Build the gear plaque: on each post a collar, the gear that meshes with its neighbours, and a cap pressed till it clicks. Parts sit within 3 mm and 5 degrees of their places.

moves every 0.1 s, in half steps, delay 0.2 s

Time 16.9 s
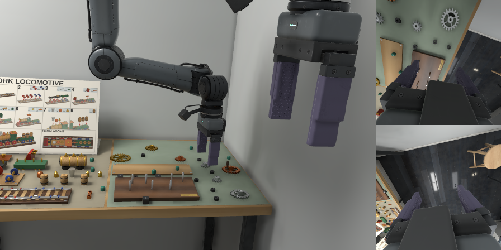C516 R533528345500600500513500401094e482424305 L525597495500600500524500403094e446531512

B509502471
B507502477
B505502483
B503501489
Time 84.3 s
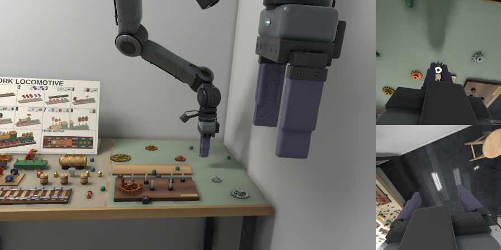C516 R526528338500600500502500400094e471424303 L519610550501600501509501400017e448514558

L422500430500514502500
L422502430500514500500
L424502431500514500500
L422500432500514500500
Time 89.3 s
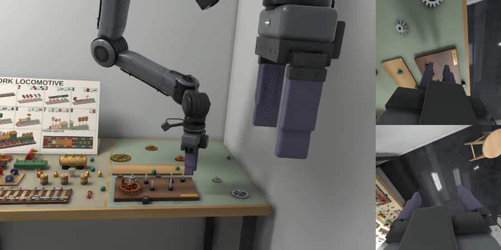C516 R526528338500600500502500400094e471424303 L519611502500600500473500404027e445526533

L602500501500498500500e593508473
L599506500
L591512499
L567512499
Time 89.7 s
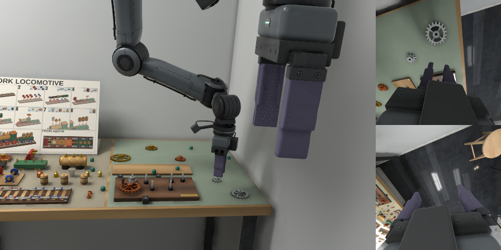C516 R525528338500600500502500400094e471424303 L538612502500600500473499404027e465528527

L539510502
L516506501
hold
hold
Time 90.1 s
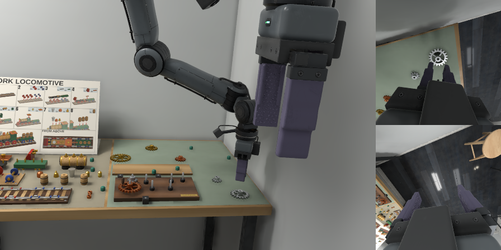C516 R526528338500600500502500400094e471424303 L551614502500600500473500404027e476527525

hold
L500522500
L500542500
L498544500502500500500
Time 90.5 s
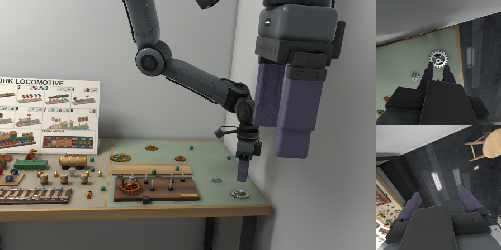C516 R526528338500600500502500400094e471424303 L551618502500600500473500404027e476527526

L500538502
L500530500
L500522500500500500473
L498514500
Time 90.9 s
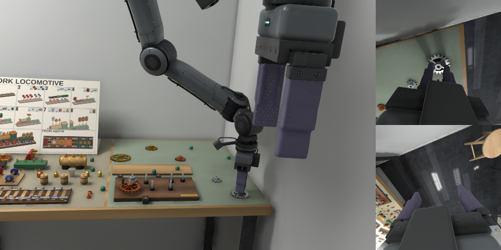C516 R526528338500600500502500400094e471424303 L552625502500600500473500404027e480526525

L500504500
hold
hold
hold
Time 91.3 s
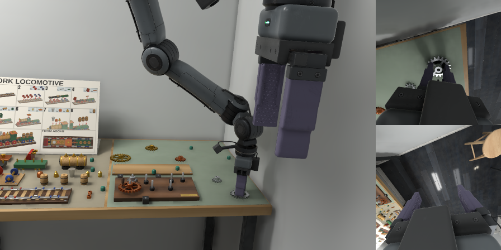C516 R526528338500600500502500400094e471424303 L551626502500600500473500404017e481526525

L500502500
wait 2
L500482500
L498460498
L490452502
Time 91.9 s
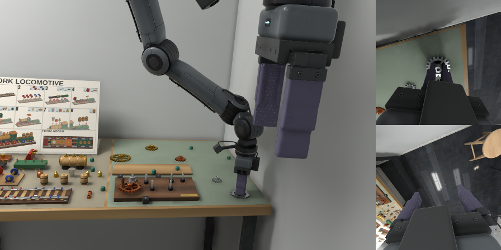C516 R526528338500600500502500400094e471424303 L551625502500600500473500404017e480526525

L478454502
L451446500498498500500
L427442500
L403464504
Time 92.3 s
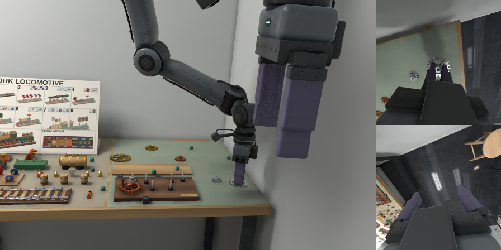C516 R526528338500600500502500400094e471424303 L544612502500600500474500403017e469528526

L393488503502498502500
L389500504
L389502502500498500500
L389502502
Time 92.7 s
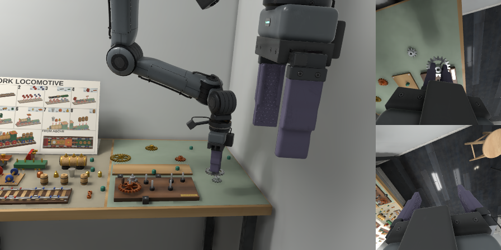C516 R526528338500600500502500400094e471424303 L520609503500600501475501403017e447528529

L387502502498498500500e421458562
L389500502
L391500504500498500500
L391506502
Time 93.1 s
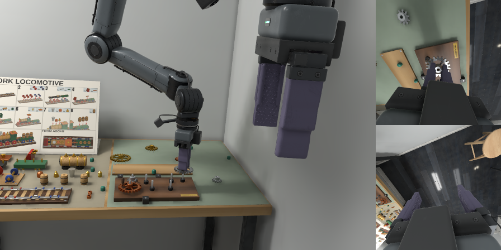C516 R526528338500600500502500400094e471424303 L499609503500600500476500403017e430519542

L399512502500498500500
L427512502
L458508501
L482504501
